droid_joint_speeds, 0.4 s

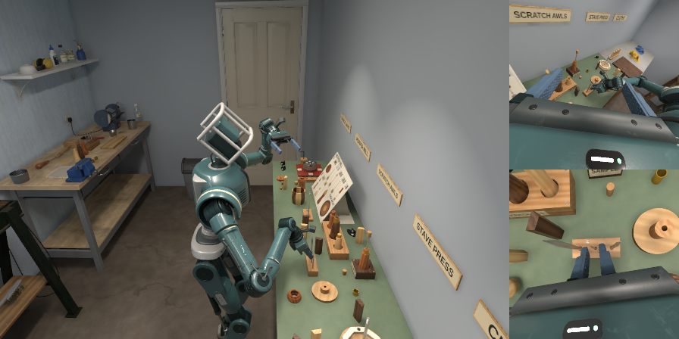R joints 40 43 -60 126 -150 87 57, 438 -140 85, 52 8 -85, 18 -98 2, 19. L joints 61 53 -2 135 -80 81 27, 348 153 482, 53 -77 -35, -79 -60 12, 110. Torso joints 462. Base. Camera 254 -1254 1076, -5 89 -45, 100 4 -2

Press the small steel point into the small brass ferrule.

[-0.04, -0.05, -0.04, -0.16, -0.07, -0.13, -0.04, 0.83, 0.00, 0.00, 0.00, 0.00, 0.00, 0.00, 0.00, 0.00, 0.000, 0.000, 0.000, 0.000]
